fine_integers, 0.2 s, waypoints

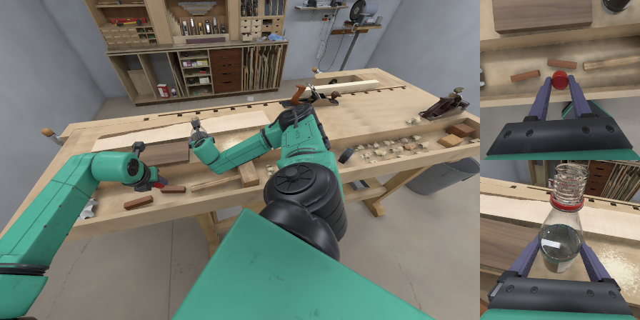R 541 -433 996, 70 -52 -49, -60 -80 -1, 71. L 508 -175 994, 28 -28 -92, -71 -71 0, 33. Camera 97 -69 1484, 35 -55 -76, -84 -54 0
54115,-43256,99612,23469,-7845,13675,7141,50788,-17501,99370,27096,-11240,5663,3319

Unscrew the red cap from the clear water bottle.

54124,-43172,99484,23450,-7855,13671,6181,50861,-17520,93558,27312,-10340,5587,2356
